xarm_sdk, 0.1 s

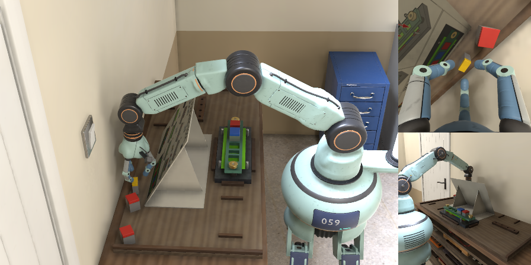R 33 -649 103, -4 -5 -100, 18 -98 4, 43, tips 0 -30 147, 26 15 146, -26 15 146. Base. Camera 1344 -292 1165, -82 -9 -56, -9 100 -3
arm.set_servo_cartesian([32.5, -649.4, 102.9, 177.4, 2.8, 10.3])
arm.set_gripper_position(259)
arm.move_thumb(0.0, -29.9, 146.8)
arm.move_index(25.6, 14.8, 146.4)
arm.move_middle(-25.6, 14.8, 146.4)
base.move(0.0, 0.0, 0.0)

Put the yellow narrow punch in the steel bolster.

arm.set_servo_cartesian([30.2, -649.2, 102.1, 177.4, 2.9, 10.0])
arm.move_index(25.8, 15.1, 146.3)
arm.move_middle(-25.8, 15.0, 146.3)
base.move(-0.1, 0.0, 0.0)
